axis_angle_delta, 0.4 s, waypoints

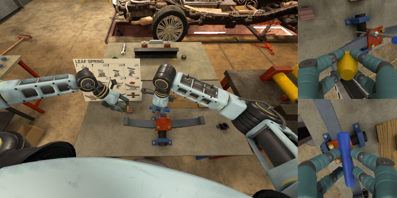R 394 16 274, 0 0 -100, 100 -9 0, 11, tips 18 -17 131, 19 11 130, -19 15 131, -19 -13 130. L 365 194 268, 6 -47 -88, -2 -88 47, 6, tips 19 11 130, 19 -12 129, -19 -11 130, -19 11 129. Base. Head 12 57. Camera 122 16 775, 53 11 -84, 20 -98 0

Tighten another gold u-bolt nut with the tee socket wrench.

right position: 0.0 -0.2 0.0; rotation: 0.00 -0.01 -1.00 59.2; gripper: 0.1; thumb: 0.0 2.9 -1.6; index: 0.0 -3.4 -2.3; middle: -0.1 -4.2 -3.2; ring: 0.0 3.4 -2.3
left position: 0.0 0.0 0.0; rotation: 0.99 -0.13 0.06 0.1; gripper: 0.0; thumb: -0.1 -2.3 -1.3; index: 0.3 3.6 -2.7; middle: 0.3 3.6 -2.7; ring: 0.3 -3.5 -2.5
base: 0.0 0.0 0.0
head: -0.1 0.0
